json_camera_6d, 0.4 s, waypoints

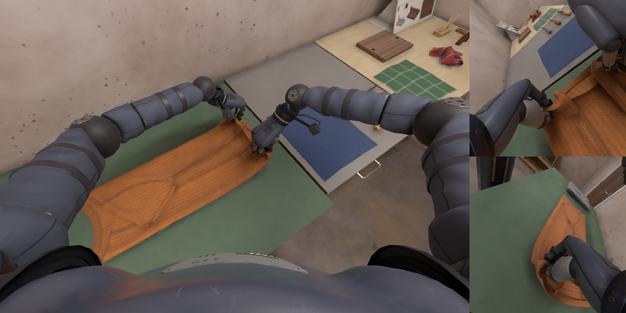R 105 -16 696, 1 49 87, -84 47 -25, 1, tips 14 38 125, 21 54 126, 3 54 126, -12 47 122, -27 48 109. L 7 -149 772, 2 48 88, -84 48 -24, 1, tips 15 -35 125, 22 -50 126, 5 -52 126, -13 -48 122, -28 -49 109. Base. Head 0 60. Camera 1491, 0 -50 -87
{"right": {"position": [0.105, -0.016, 0.696], "rotation": [0.536, 0.735, -0.415, -0.844, 0.473, -0.252], "gripper": 0.001, "thumb": [0.014, 0.038, 0.125], "index": [0.021, 0.054, 0.126], "middle": [0.003, 0.054, 0.126], "ring": [-0.012, 0.047, 0.122], "little": [-0.027, 0.048, 0.109]}, "left": {"position": [0.007, -0.149, 0.772], "rotation": [0.536, 0.736, -0.412, -0.844, 0.479, -0.242], "gripper": 0.001, "thumb": [0.015, -0.035, 0.125], "index": [0.022, -0.050, 0.126], "middle": [0.005, -0.052, 0.126], "ring": [-0.013, -0.048, 0.122], "little": [-0.028, -0.049, 0.109]}, "base": [0.000, 0.000, 0.000], "head": [-0.001, 1.051]}

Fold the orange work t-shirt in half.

{"right": {"position": [0.083, -0.021, 0.660], "rotation": [0.533, 0.735, -0.420, -0.846, 0.464, -0.262], "gripper": 0.000, "thumb": [0.019, 0.073, 0.108], "index": [0.019, 0.036, 0.117], "middle": [0.005, 0.045, 0.121], "ring": [-0.012, 0.047, 0.122], "little": [-0.027, 0.048, 0.109]}, "left": {"position": [-0.015, -0.154, 0.735], "rotation": [0.542, 0.732, -0.413, -0.840, 0.473, -0.265], "gripper": 0.000, "thumb": [0.019, -0.068, 0.109], "index": [0.019, -0.032, 0.117], "middle": [0.005, -0.042, 0.121], "ring": [-0.013, -0.048, 0.122], "little": [-0.028, -0.050, 0.109]}, "base": [0.000, 0.000, 0.000], "head": [0.000, 1.051]}
